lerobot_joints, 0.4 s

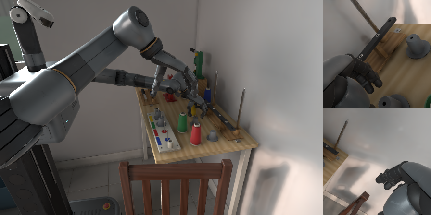R joints 87 92 -51 128 90 -84 60, 514 -208 385, 0 1 -100, 100 0 0, 96, tips 17 -13 122, 29 106 123, 6 107 125, -18 107 121. L joints 52 45 -49 82 52 -58 26, 720 178 64, 0 0 -100, -95 30 0, 46, tips 16 -15 124, 26 -78 125, 6 -78 124, -13 -41 66. Torso joints 578. Base. Camera 411 -766 628, 11 88 -47, 99 -13 -2
{"right_j1.pos": 87.1, "right_j2.pos": 91.7, "right_j3.pos": -51.2, "right_j4.pos": 127.7, "right_j5.pos": 90.0, "right_j6.pos": -84.5, "right_j7.pos": 60.0, "right_grip.pos": 100, "right_thumb_x.pos": 16.9, "right_thumb_y.pos": -12.7, "right_thumb_z.pos": 121.9, "right_index_x.pos": 29.1, "right_index_y.pos": 106.0, "right_index_z.pos": 123.5, "right_middle_x.pos": 5.6, "right_middle_y.pos": 107.0, "right_middle_z.pos": 124.6, "right_ring_x.pos": -18.0, "right_ring_y.pos": 106.8, "right_ring_z.pos": 121.1, "left_j1.pos": 52.1, "left_j2.pos": 45.5, "left_j3.pos": -49.3, "left_j4.pos": 82.4, "left_j5.pos": 51.7, "left_j6.pos": -57.9, "left_j7.pos": 26.4, "left_grip.pos": 48, "left_thumb_x.pos": 16.4, "left_thumb_y.pos": -15.4, "left_thumb_z.pos": 123.9, "left_index_x.pos": 26.4, "left_index_y.pos": -77.9, "left_index_z.pos": 124.8, "left_middle_x.pos": 5.6, "left_middle_y.pos": -78.2, "left_middle_z.pos": 124.3, "left_ring_x.pos": -13.1, "left_ring_y.pos": -40.6, "left_ring_z.pos": 66.3, "t1.pos": 577.8, "forward.pos": 0.0, "left.pos": 0.0, "turn_left.pos": 0.0}

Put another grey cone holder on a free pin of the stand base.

{"right_j1.pos": 87.2, "right_j2.pos": 91.7, "right_j3.pos": -51.1, "right_j4.pos": 127.7, "right_j5.pos": 90.1, "right_j6.pos": -84.6, "right_j7.pos": 59.9, "right_grip.pos": 100, "right_thumb_x.pos": 16.8, "right_thumb_y.pos": -12.7, "right_thumb_z.pos": 121.9, "right_index_x.pos": 29.1, "right_index_y.pos": 105.9, "right_index_z.pos": 123.5, "right_middle_x.pos": 5.6, "right_middle_y.pos": 107.0, "right_middle_z.pos": 124.6, "right_ring_x.pos": -18.0, "right_ring_y.pos": 106.8, "right_ring_z.pos": 121.1, "left_j1.pos": 51.2, "left_j2.pos": 44.6, "left_j3.pos": -51.6, "left_j4.pos": 80.5, "left_j5.pos": 50.7, "left_j6.pos": -54.5, "left_j7.pos": 26.9, "left_grip.pos": 31, "left_thumb_x.pos": 16.4, "left_thumb_y.pos": -24.3, "left_thumb_z.pos": 123.9, "left_index_x.pos": 26.1, "left_index_y.pos": -69.7, "left_index_z.pos": 124.8, "left_middle_x.pos": 5.6, "left_middle_y.pos": -70.2, "left_middle_z.pos": 124.3, "left_ring_x.pos": -13.4, "left_ring_y.pos": -40.7, "left_ring_z.pos": 65.8, "t1.pos": 577.0, "forward.pos": 0.0, "left.pos": 0.0, "turn_left.pos": 0.0}
